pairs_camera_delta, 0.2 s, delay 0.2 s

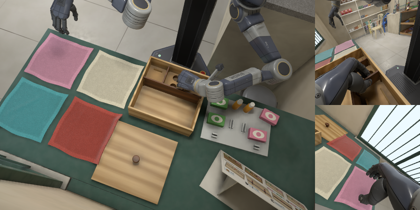R -367 -339 1056, -7 35 93, -40 85 -35, 62, tips 15 8 125, 21 85 125, 4 86 125, -12 86 122, -28 89 109. L 136 -121 1168, 3 1 100, 86 51 -3, 0, tips 15 -39 123, 20 -54 125, 5 -52 125, -12 -49 121, -27 -51 109. Base. Camera 1130, 7 -36 -93

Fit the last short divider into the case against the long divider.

R: grip=+1 thumb thumb_x=+0 thumb_y=+0 thumb_z=+0 index index_x=+0 index_y=+0 index_z=+1 middle middle_x=+0 middle_y=+0 middle_z=+0 ring ring_x=+0 ring_y=+0 ring_z=+0 little little_x=+0 little_y=+1 little_z=+0 | L: position x=+0 y=+3 z=+8 thumb thumb_x=-1 thumb_y=-30 thumb_z=-15 index index_x=-1 index_y=+22 index_z=-11 middle middle_x=+0 middle_y=+5 middle_z=-4 ring ring_x=+0 ring_y=+6 ring_z=-3 little little_x=+0 little_y=-1 little_z=+0 | base forward=+0 left=+0 turn_left=+0.0
